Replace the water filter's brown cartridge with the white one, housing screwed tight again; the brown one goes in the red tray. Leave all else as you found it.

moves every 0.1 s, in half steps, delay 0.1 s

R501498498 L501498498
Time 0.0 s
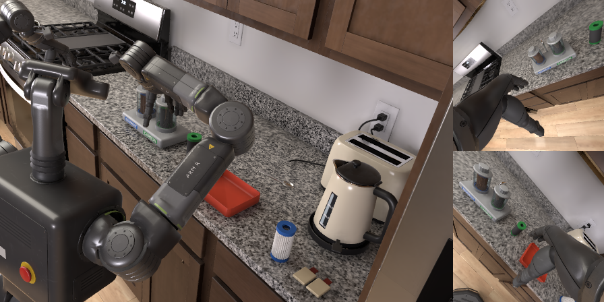C530 R467632522500600500556500583096t515488623i521606624m504606625r487607622l472604602e515601453 L381628568500600500444500417096t515512623i521394624m504394625r487393622l472396602e314619509

R501496498
R501490496e496494501 L501500498e498500501
R501482496e496488499 Le496496499
R501476496e496480499 Le494492500
R499472496e495476497 Le492490500
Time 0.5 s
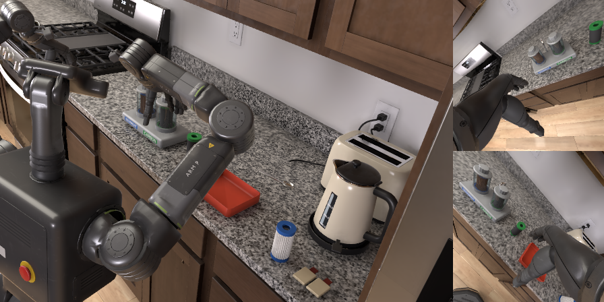C530 R467630522500600500556500583096t515488623i521606624m504606625r487607622l472604602e514599453 L381628568500600500444500417096t515512623i521394624m504394625r487393622l472396602e313619509

R499466498502500499500e493470496 Le491490498
R501464498e493468496 Le491490498
R501460498e493464496 Le489488499
R501458498e493458496 Le489486499
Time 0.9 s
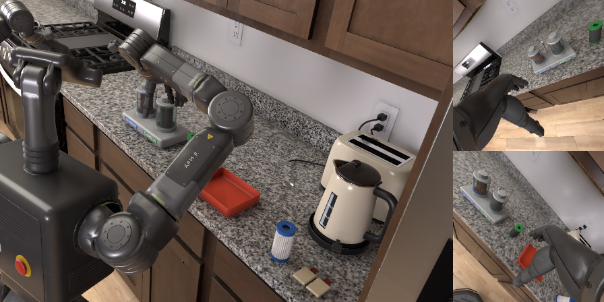C530 R467624522500600500556500583096t515488623i521606624m504606625r487607622l472604602e513594452 L381628568500600500444500417096t515512623i521394624m504394625r487393622l472396602e311616508

R501458498e493456496 Le489488499
R504458499e493456496 Le492490500
R504460499e493460496 Le492492500
R502460499e493462498 Le494492500
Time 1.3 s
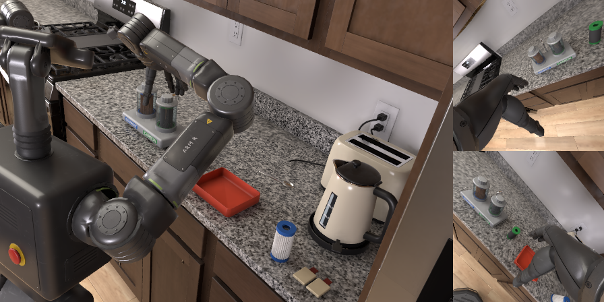C530 R467615522500600500556499583096t515488623i521606624m504606625r487607622l472604602e512584451 L381628568500600500444500417096t515512623i521394624m504394625r487393622l472396602e309613508

R502464499e494464500 Le494494500
R502466499e496468499 L501496498e496496501
R501474498e496474499 Le496500501
R501478498e496480501 Le498502501
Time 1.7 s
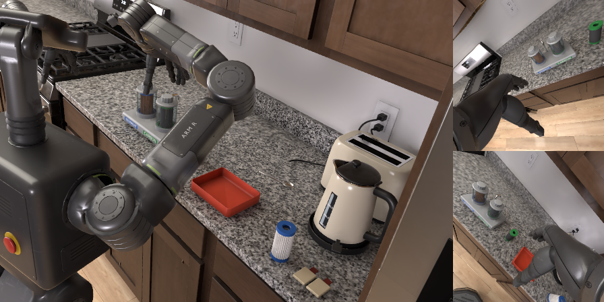C530 R467607522500600500556499583096t515488623i521606624m504606625r487607622l472604602e512577450 L381628568500600500444500417096t515512623i521394624m504394625r487393622l472396602e308611508

R502484499e496486501
hold
R503498497498500501500
hold
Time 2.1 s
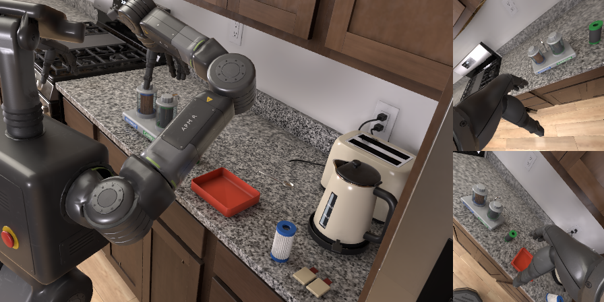C530 R467604523500600500556500583096t515488623i521606624m504606625r487607622l472604602e511574450 L381629568500600500444500417096t515512623i521394624m504394625r487393622l472396602e308611508

R501496498
hold
hold
B501501496
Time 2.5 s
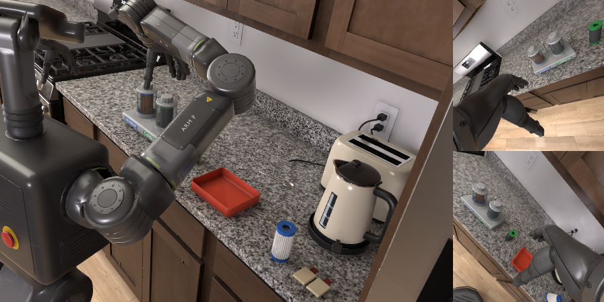C530 R467604522500600499556500583096t515488623i521606624m504606625r487607622l472604602e511574450 L381628568500600500444500417096t515512623i521394624m504394625r487393622l472396602e308611508

B503505485
B506511469
B510516454
B513520443
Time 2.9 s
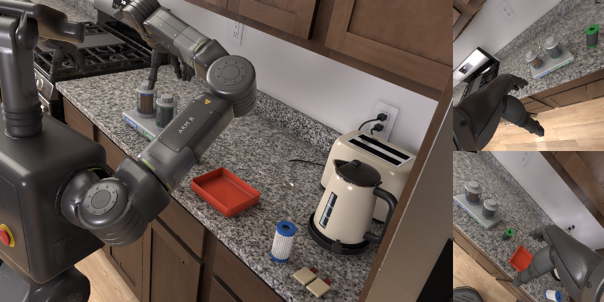C530 R472604521500600500561500579096t515488623i521606624m504606625r487607622l472604602e511574448 L389628573500600500439500421096t515512623i521394624m504394625r487393622l472396602e311611515

L504500505 B515522436
B516524430
B515523430
B514522435
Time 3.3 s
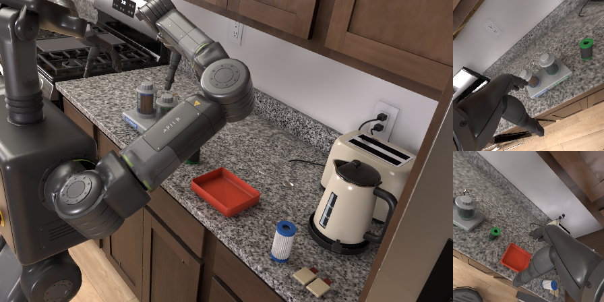C530 R486604521500600499576500566096t515488623i521606624m504606625r487607622l472604602e510574441 L415628588500600500425500434096t515512623i521394624m504394625r487393622l472396602e326610544

B512519445
B510515456
B507510470
B503504486
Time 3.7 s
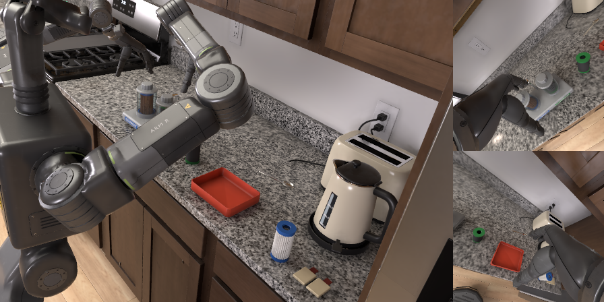C530 R497604518500600499585501553096t515488623i521606624m504606625r487607622l472604602e508574433 L437628595500600500415500447096t515512623i521394624m504394625r487393622l472396602e344609568

hold
hold
hold
hold
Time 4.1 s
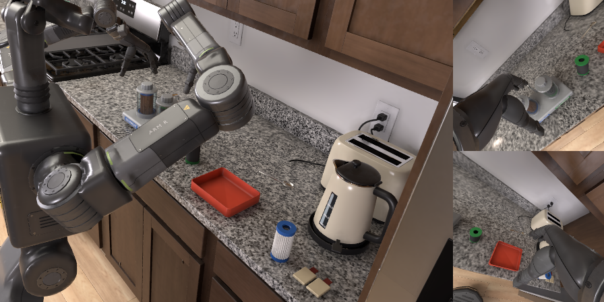C530 R498604516500600500586500552096t515488623i521606624m504606625r487607622l472604602e507574432 L439628594500600500414500448096t515512623i521394624m504394625r487393622l472396602e347610571

hold
hold
hold
hold
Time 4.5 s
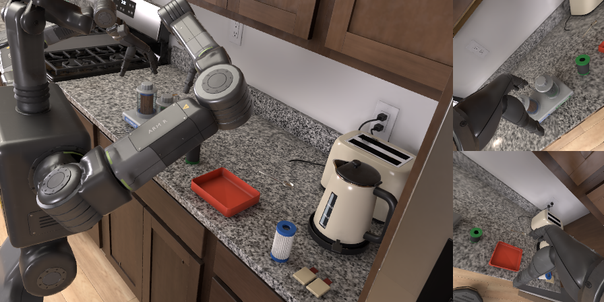C530 R498604517500600499586500552096t515488623i521606624m504606625r487607622l472604602e507574433 L439628595500600500415500448096t515512623i521394624m504394625r487393622l472396602e347610571

hold
hold
hold
L499498502
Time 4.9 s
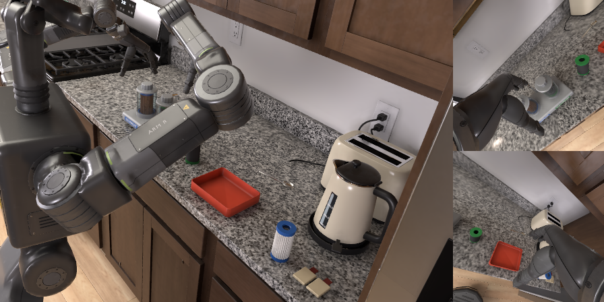C530 R498604517500600500586500552096t515488623i521606624m504606625r487607622l472604602e507574432 L439628594500600500414500448096t515512623i521394624m504394625r487393622l472396602e347610571

L495496510
L491496517
L487496527499502498500
L485498534
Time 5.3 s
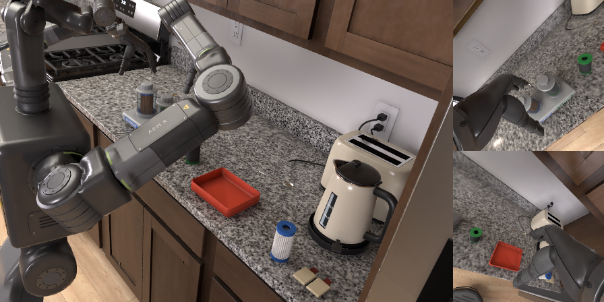C530 R498604517500600499586500552096t515488623i521606624m504606625r487607622l472604602e507574433 L438628598500600500414500448096t515512623i521394624m504394625r487393622l472396602e347612571

L483500539498504499500
Re499500502 L484500543498506499500e510528505
L484504544498510499500e517536509
L489506545498512499500e524540511
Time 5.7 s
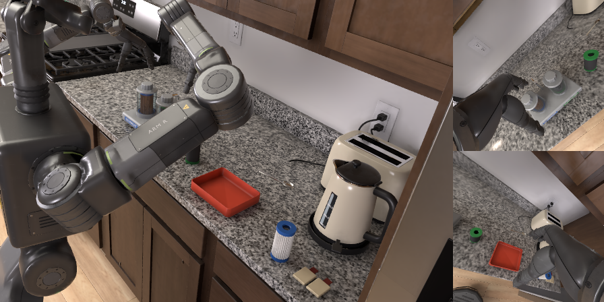C530 R497604517500600500586500552096t515488623i521606624m504606625r487607622l472604602e507574432 L434629606502600498413500451096t515512623i521394624m504394625r487393622l472396602e348617571

L494510544498514501500e529536512
L501510537500518500500e533528513
L508508533500520500500e538524514
L513504528500520500500e540512515
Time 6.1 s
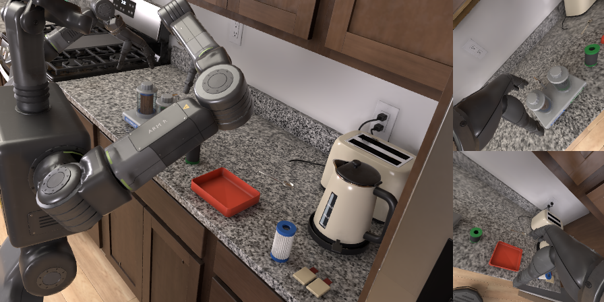C530 R498604517500600499586500552096t515488623i521606624m504606625r487607622l472604602e507574432 L433631615502600496407500462096t515512623i521394624m504394625r487393622l472396602e354624574

L518502524500522500500e542506514
L520498519502524499500e544502514
L523494514504522501500e541498512
L522492510504520501500e539494511
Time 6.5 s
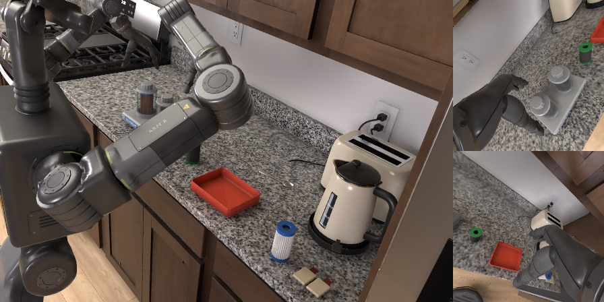C530 R498604517500600499586500552096t515488623i521606624m504606625r487607622l472604602e507574432 L437632621501600496402500478096t515512623i521394624m504394625r487393622l472396602e363626577

L521488508504518501500e536490510
L518486505504516501500e529490506
L513488502504514501500e525492505
L509490502504510501500e518496503
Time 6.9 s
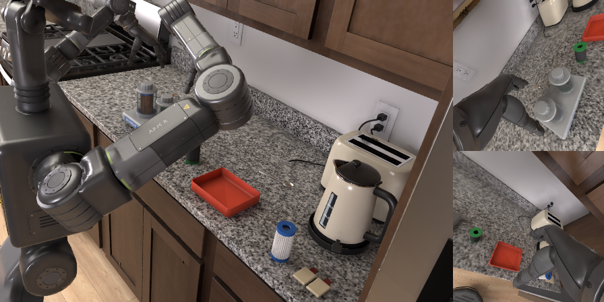C530 R498604517500600499586500552096t515488623i521606624m504606625r487607622l472604602e507574432 L441630623500600498400500491096t515512623i521394624m504394625r487393622l472396602e371624579

L506494498e507496502
L501494498
hold
hold
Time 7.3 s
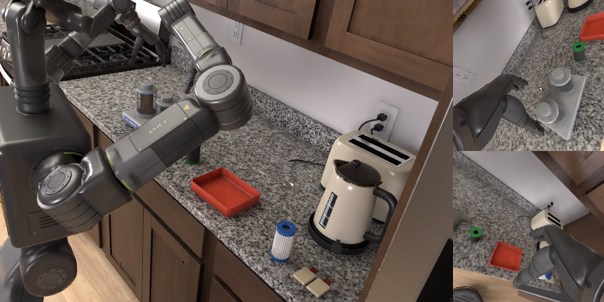C530 R498604517500600499586500552096t515488623i521606624m504606625r487607622l472604602e507574432 L442629624500600500400500494096t515512623i521394624m504394625r487393622l472396602e373623580

hold
L499498496500502500500
hold
L498504499500502500500t500495501i500505501m500505500r500505500l500503502
L494518500500508500500t500490501i500510501m500511500r500511500l500508504
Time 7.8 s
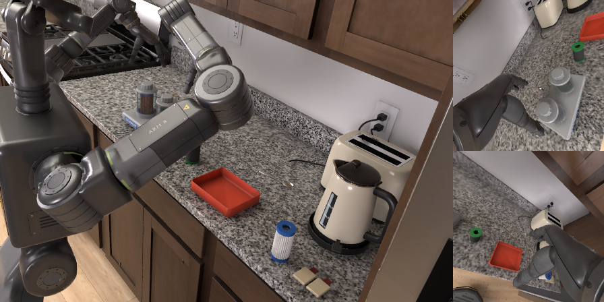C530 R498604517500600499586500552096t515488623i521606624m504606625r487607622l472604602e507574432 L442629624500600500400500495096t515512623i521395624m504394625r487393622l472396602e374623580

L492530500500514500500t500489501i500512501m500512500r500512500l500509504
L494536500500518500500t500488500i500512500m500512500r500512500l501508504
L498538499500520500500t500488500i500511500m500512500r500512500l501506503
L499538498500524500500t500488500i500511500m500512500r500512500l500509503
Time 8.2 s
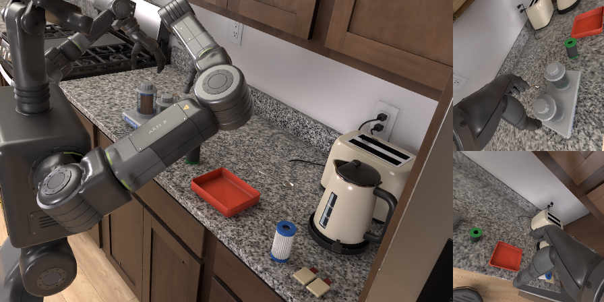C530 R498604517500600499586500552096t515488623i521606624m504606625r487607622l472604602e507574432 L441636624500600500400500505074t515498624i521410626m504408625r488408622l472405607e372625579

L501538496502524499500t500490500i500504500m500503500r500506500l500508502
L499538496502522499500t500499500m500501500r500501500l500503501
L499536496500520500500t500498500i500501500m500501500r500502500l500500499
L499534496500518500500t501484498i500510499m500507499l499500498
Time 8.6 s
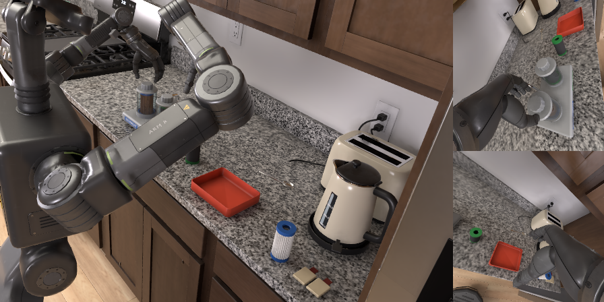C530 R498604517500600499586500552096t515488623i521606624m504606625r487607622l472604602e507574432 L441645624500600500402500522058t515489624i521416626m504415625r488416622l473416611e373628579

L501528498500512500500t500499500i500501500m500502500r500502500l499497499
L499514498500506500500t500495500i500503500m500503500r500501500l499500498
Lt499508500i500497500m500499500l500500499
Lt500504500
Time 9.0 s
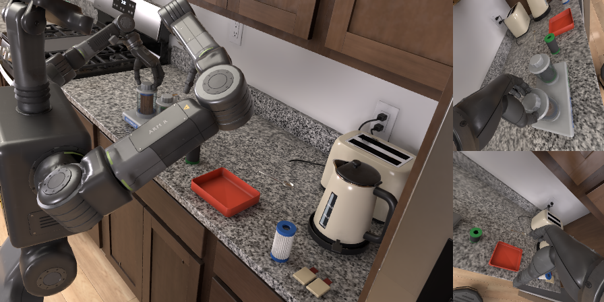C530 R498604517500600499586500552096t515488623i521606624m504606625r487607622l472604602e507574432 L441651624500600500404500530048t515483624i521420625m504419625r488418622l472415609e375629579

hold
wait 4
L498494494
hold
hold
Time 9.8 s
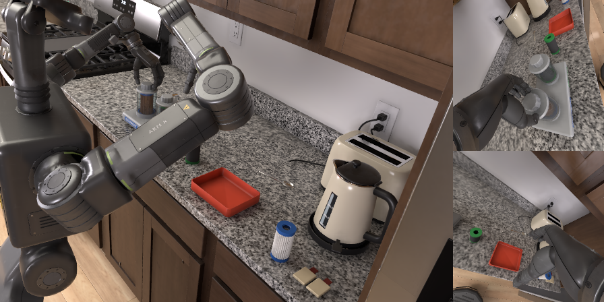C530 R498604517500600499586500552096t515488623i521606624m504606625r487607622l472604602e507574432 L441650624500600500404500529053t515487624i521419625m504419625r488418622l472416609e374629579

hold
L499498496t500496500i500504500m500503500r500504500l500505500
L498498494500498500500t500491500i500510500m500509500r500510500l500510500
Lt500488500i500512500m500511500r500512500l500513500
Lt500489500i500512500m500511500r500512500l500512500
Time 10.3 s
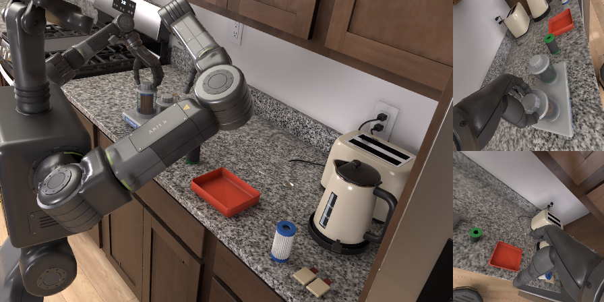C530 R498604517500600499586500552096t515488623i521606624m504606625r487607622l472604602e507574432 L441650624500600500404500529046t515483624i521423625m504422625r488423622l472421609e374629579

Lt500490500i500498500m500499500r500512500l500512500
Lt500495499i500504499m500501499r500502500l500501500
Lt502479494i499512497m500506498
L499498496500498500500t503467486i499523493m500513496
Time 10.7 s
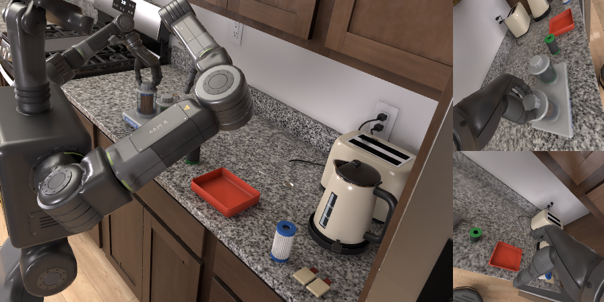C530 R498604517500600499586500552096t515488623i521606624m504606625r487607622l472604602e507574432 L441650624500600500404500529035t515476625i521426626m504425625r488436622l472435609e374629579

L499498496500484500500t504464484i499525493m501514496
L501496498500466500500t504463484i499526492m501516496r500501500l500501500
L499496498500434500500r500502500l500502500
L500496500502406499500t507463484m500516495
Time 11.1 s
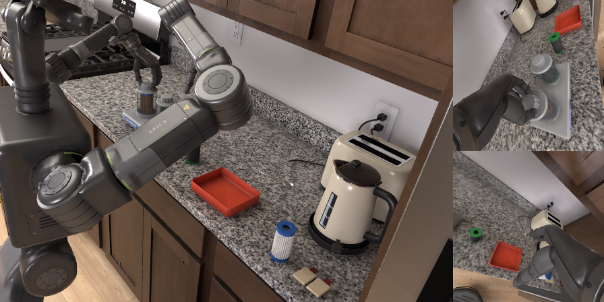C530 R498604517500600499586500552096t515488623i521606624m504606625r487607622l472604602e507574432 L441650623500600500402500518032t513474624i522428625m504426625r488433622l472431609e370629578

L501496502502394499500t511463484m500517495
L501496504502394499500
L499498504500394500500
L499498502500394500500
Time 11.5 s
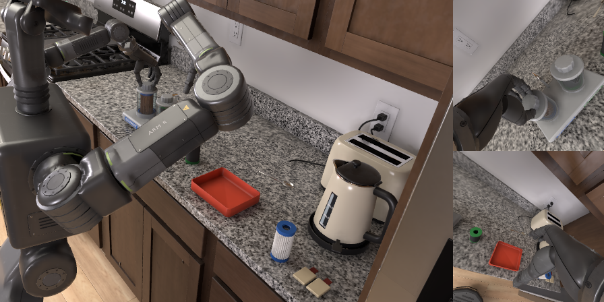C530 R498604517500600500586500552096t515488623i521606624m504606625r487607622l472604602e507574433 L442650623500600500413500451032t514474624i522429625m504426626r488435622l472433609e356624575

L500498500501392502500e544518514
L498498501501388502500
L499498502501386502500m500514495
L498498501501388502500
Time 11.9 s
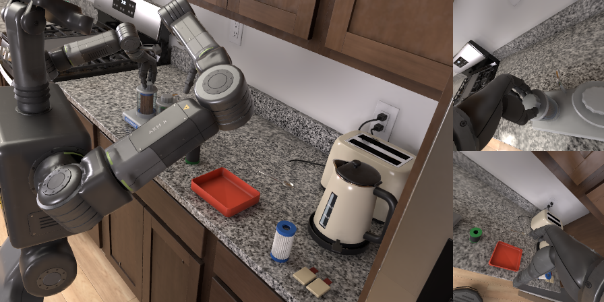C530 R498604517500600499586500552096t515488623i521606624m504606625r487607622l472604602e507574433 L442650624500600499473500404031t519474624i522428625m504428626r488435622l472433609e364628577

L498498501501398502500t501462483m500512496e590502513
L498498501501426502500e552456512
L496498499501448502500e524432509
L494498500500456500500e514428506
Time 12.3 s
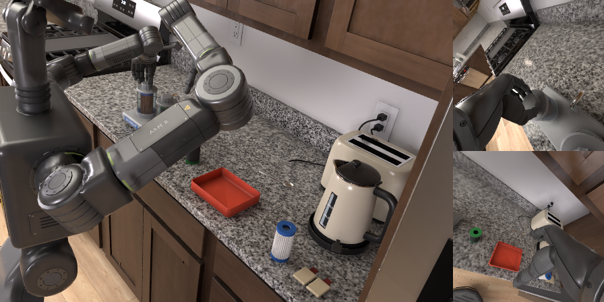C530 R498604517500600499586501552096t515488623i521606624m504606625r487607622l472604602e507574433 L443650624500600500541500409031t518475624i521429625m503428625r488435622l472433609e381628580

L494498500500456500500t501462483e518430503
Re499500498 L494498500498456501500e523434499
Re499500502 L494500500498448501500e534432496
L493500498498438501500e548432492
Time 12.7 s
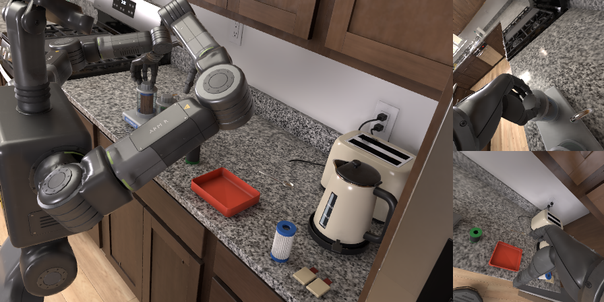C530 R498604517500600500586500552096t515488623i521606624m504606625r487607622l472604602e507574433 L443650624500600500567500426031t518475624i521429625m503429625r488435622l472433609e385613581

L493498498498430501500e557438487
L491498498500434500500t500462483e559448486
L491498498501446502500e550462485
L493496498500466500500e533480490
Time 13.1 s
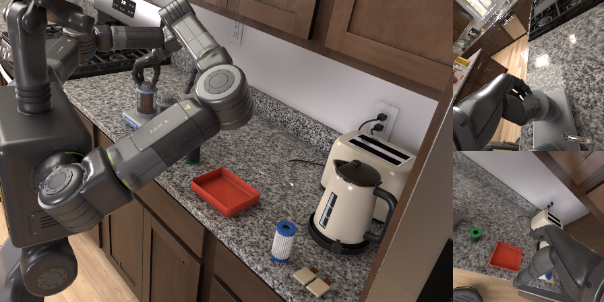C530 R498604517500600499586501552096t515488623i521606624m504606625r487607622l472604602e507574433 L442650625500600500593500464031t517475624i521429625m503429625r488435622l472433609e396600578

hold
L493498496498496501500
Lt503460483i499522493m502513496
hold
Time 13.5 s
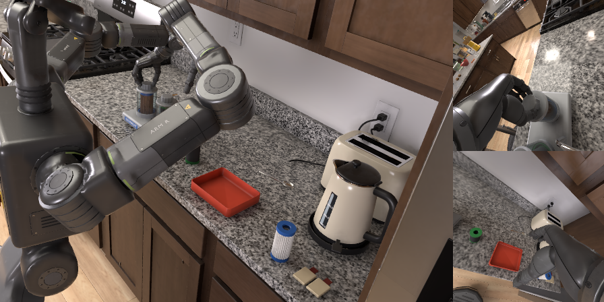C530 R498604517500600499586500552096t515488623i521606624m504606625r487607622l472604602e507574433 L442649625500600501598500479032t515476624i521430625m503429625r488435622l472433609e400598577

Lt503461485i499521494m501512496
L494498495t501480495i499510498m500506498
Lt499500500i499500500m499500500
L497498497t500501500i500499500m499499500r500499500l500499500
Lt500501500i500498500m500498500r500498500l500498500
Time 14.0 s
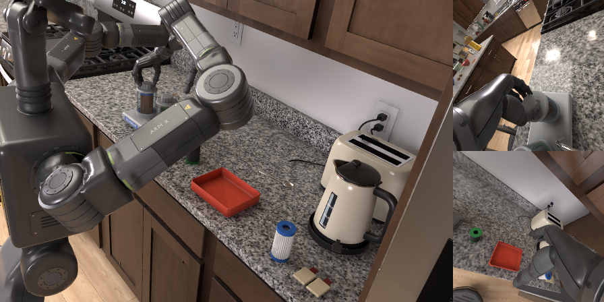C530 R498604517500600499586500552096t515488623i521606624m504606625r487607622l472604602e507574433 L442649625500600500598500479034t515478624i521430626m504429625r488435622l472433609e401598577

L499498496t500500499i500497500m500497500r500497500l500497500
L499498496499502498500t500501499i500496500m500496500r500496500l500496500
L501498496499512498500t500507499i500491500m500492500r500488500l500489500
L501496496500526500500t500509500m500493500r500488500l501490500
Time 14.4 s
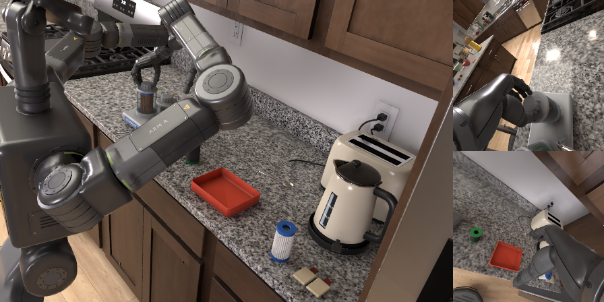C530 R498604517500600499585500552096t515488623i521606624m504606625r487607622l472604602e507574433 L442649625500600500598500479040t515481624i521427626m504425626r488432622l472430609e400598577

L501496496500556500500t500506501i500496500m500496500l501492500
L501496496500588500500t500501501m501500500l500496500
L499496496500608500500t500498500m500501500e403500504
L498496494500614500500
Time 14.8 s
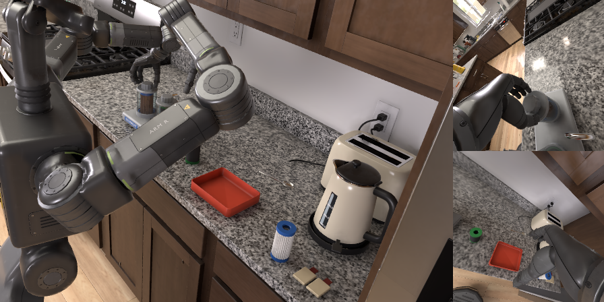C530 R498604517500600499586501552096t515488623i521606624m504606625r487607622l472604602e507574433 L442649625500600500582500443054t515489625i521420626m504419626r488420622l473419609e391597578

L500498494499614498500
L500498494499614498500
L501498496500614500500
L498498494500614500500
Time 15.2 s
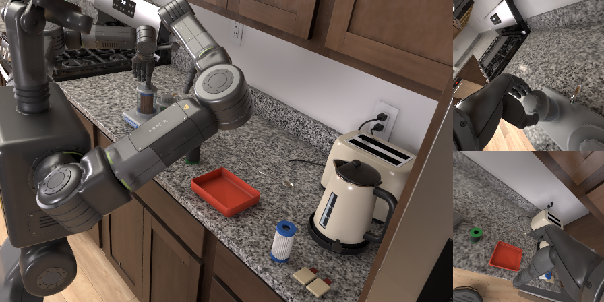C530 R498604517500600499586500552096t515488623i521606624m504606625r487607622l472604602e507574432 L442649624500600500513500401051t515487624i521420626m504420626r488420622l472418609e369603578

L498496494499610498500
L497496497499602498500
L498496499499596498500
L499498498499594498500
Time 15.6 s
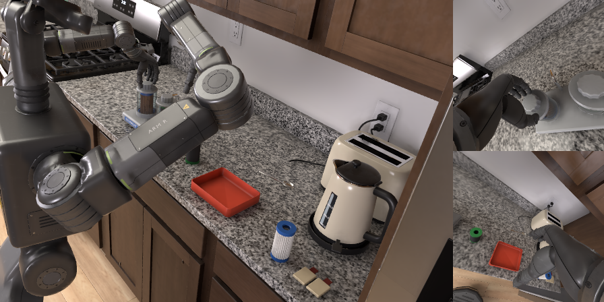C530 R498604517500600499586500552096t515488623i521606624m504606625r487607622l472604602e507574432 L442649624499600500438499421051t515487624i521420626m504420626r488420622l472418609e355611574

L499496498499592498500e509492502
L499496498500592500500
L498496499502592499500
L499498498502586499500
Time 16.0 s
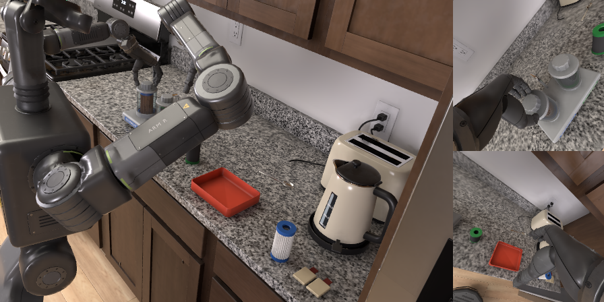C530 R497604517500600500586500552096t515488623i521606624m504606625r487607622l472604602e507574432 L441649624499600499403499477051t515487624i521420626m504420626r488420622l472418609e356610575

L499496498499568498500
L501496498499546498500
L499498496500522500500
hold
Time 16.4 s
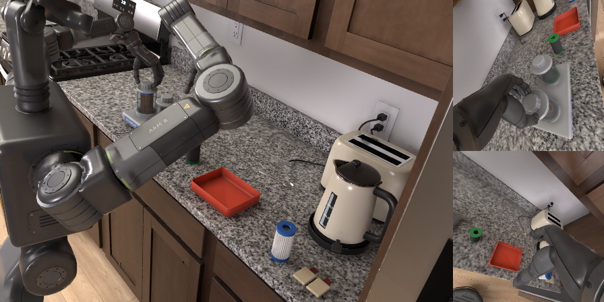C530 R498604517500600499586500552096t515488623i521606624m504606625r487607622l472604602e507574432 L441649624500600500404501527051t515487624i521420626m504420626r488420622l472418609e367608578

hold
hold
L499498498t500496500i500504500m500504500r500504500l500503500
L499500498t500490500i500510500m500510500r500510500l500509500
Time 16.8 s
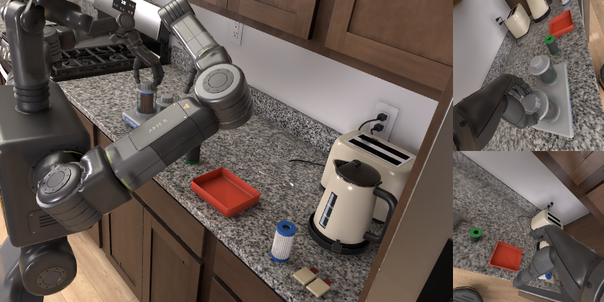C530 R498604517500600499586500552096t515488623i521606624m504606625r487607622l472604602e507574432 L441649624500600500404500529051t515487624i521420626m504420626r488420622l472418609e367608578

Lt500488500i500512500m500513500r500512500l500512500
Lt500489500i500513500m500513500r500512500l500511500
Li499500499m500500499r500512500l500512500
L497498497500496500500t501486496i499509497m501504497r500503500l500503500
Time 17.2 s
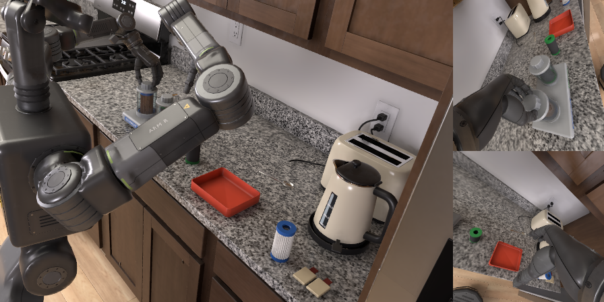C530 R498604517500600499586500552096t515488623i521606624m504606625r487607622l472604602e507574432 L442649624500600500404500529035t515478625i522429626m503429627r488432622l472430609e368608578

L497498497500482500500t503470490i499517495m501508496
L499496496502466499500t505461483i499525492m501514495
L499496496502440499500t505462484
L501496496500418500500t505462484i498526492m501516495r500502500l501502500
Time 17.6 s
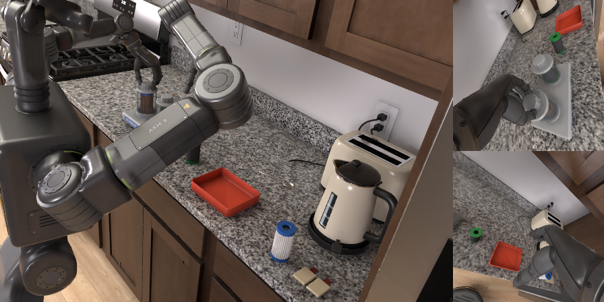C530 R498604517500600499586500552096t515488623i521606624m504606625r487607622l472604602e507574432 L441650624500600500401500517032t515475624i522428626m504428625r488435622l472433609e364609577

L501496498500406500500
L501496498500406500500
L502496499500406500500
L502496499500406500500
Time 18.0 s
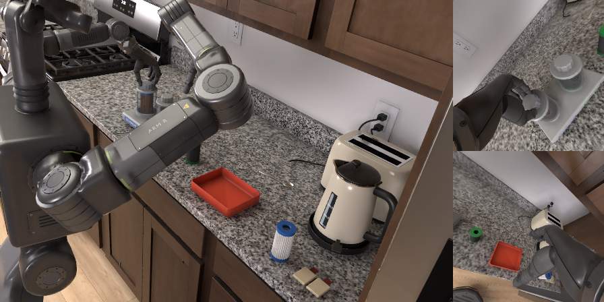C530 R498604517500600499586500552096t515488623i521606624m504606625r487607622l472604602e507574432 L442649624500600500410500456032t515475624i521428626m504428626r488437622l473435609e354612574

L502496499500404500500
L502498499500398500500
L501496502500390500500e564464518
L501496502501384502500
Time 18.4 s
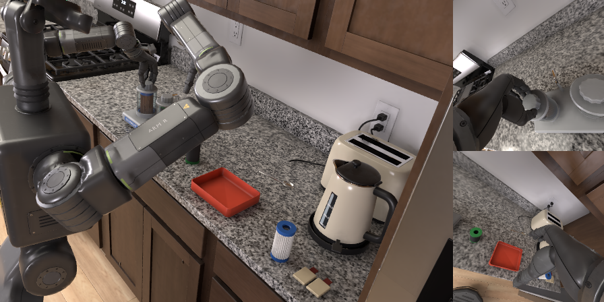C530 R498604517500600499586500552096t515488623i521606624m504606625r487607622l472604602e507574432 L442649624500600500459500409032t515475624i521428626m504429626r488437622l473435609e357611575

L501496502501384502500
L499496502500384500500
L499496502500384500500e609470507
L497496503500384500500
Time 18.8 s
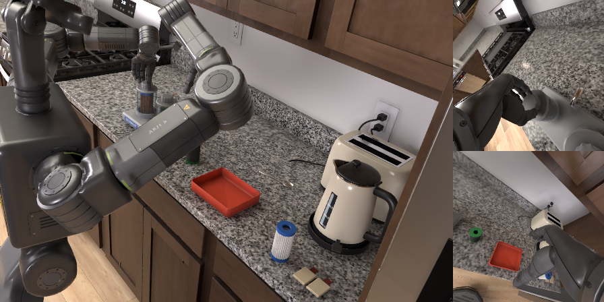C530 R498604517500600499586500552096t515488623i521606624m504606625r487607622l472604602e507574433 L442649624501600500540500408032t515476624i521429626m504429626r488437622l473435609e376603579

L496496501500384500500
L496496501498404501500e589486490
L496496501498434501500e565478487
L496496499500464500500
